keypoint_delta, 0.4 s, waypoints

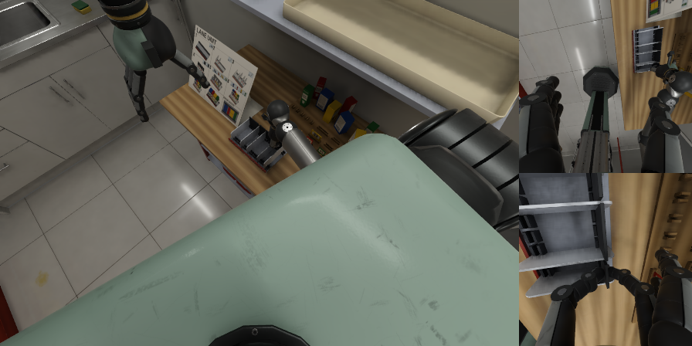R 91 741 479, 12 99 12, 69 -17 70, 2, tips 0 -10 144, 23 78 145, 0 9 147, -23 78 145. L -190 317 328, 0 100 0, 86 0 52, 126, tips 0 76 145, 23 -74 147, 0 -74 147, -23 -74 147. Base. Head -31 66. Camera 820, 0 91 40, 100 0 0

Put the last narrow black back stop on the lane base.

R500496500494501494506499506t500496500i500503499m500504500r500503499 L499500499500500501500500501 B500500500
